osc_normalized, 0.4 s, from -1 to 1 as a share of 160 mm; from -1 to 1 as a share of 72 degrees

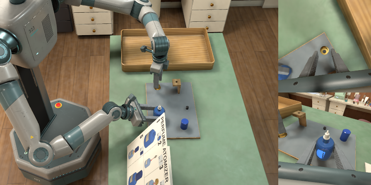R 705 -9 46, 67 58 -47, 66 -75 0, 55. L 632 167 55, 0 1 -100, -2 100 1, 44. Base. Camera 946 -913 1342, -23 59 -77, 93 37 1

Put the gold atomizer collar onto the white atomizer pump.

[0.000, 0.000, 0.000, 0.000, 0.000, 0.000, 0.30, 0.000, 0.001, -0.114, 0.000, 0.000, 0.000, 0.32, 0.000, 0.000, 0.000]
